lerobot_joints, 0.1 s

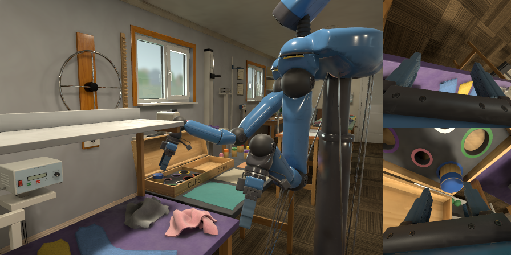R joints -28 40 71 -1 -88 3, 661 91 112, 35 16 -92, -42 91 0, 59. L joints 62 -6 134 0 -103 -62, 252 540 93, 20 37 -91, -4 93 37, 94. Torso joints 631. Base. Camera 236 1239 441, 23 -97 -12, -97 -23 -1
{"right_j1.pos": -28.2, "right_j2.pos": 39.8, "right_j3.pos": 71.0, "right_j4.pos": -1.4, "right_j5.pos": -88.2, "right_j6.pos": 3.3, "right_grip.pos": 63, "left_j1.pos": 62.1, "left_j2.pos": -6.0, "left_j3.pos": 133.9, "left_j4.pos": 0.1, "left_j5.pos": -103.0, "left_j6.pos": -62.2, "left_grip.pos": 100, "t1.pos": 630.8, "forward.pos": 0.0, "left.pos": 0.0, "turn_left.pos": 0.0}

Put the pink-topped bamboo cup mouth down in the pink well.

{"right_j1.pos": -26.5, "right_j2.pos": 33.1, "right_j3.pos": 83.9, "right_j4.pos": -2.1, "right_j5.pos": -93.5, "right_j6.pos": 4.9, "right_grip.pos": 63, "left_j1.pos": 62.1, "left_j2.pos": -6.0, "left_j3.pos": 134.0, "left_j4.pos": 0.1, "left_j5.pos": -103.0, "left_j6.pos": -62.2, "left_grip.pos": 100, "t1.pos": 630.8, "forward.pos": 0.0, "left.pos": 0.1, "turn_left.pos": 0.0}
